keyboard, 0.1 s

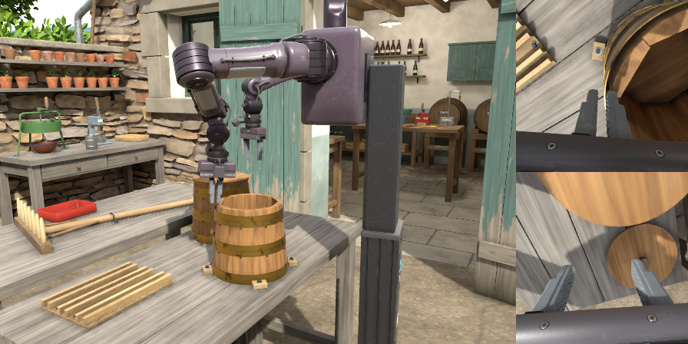R -23 284 1776, 0 100 0, -69 0 72, 64. L -139 346 1321, -8 100 -2, 95 8 30, 9. Base. Camera 594, 0 19 98, 100 1 0

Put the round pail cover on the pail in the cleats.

R> a1 f12 w10 e3 L> a4 r5 s1
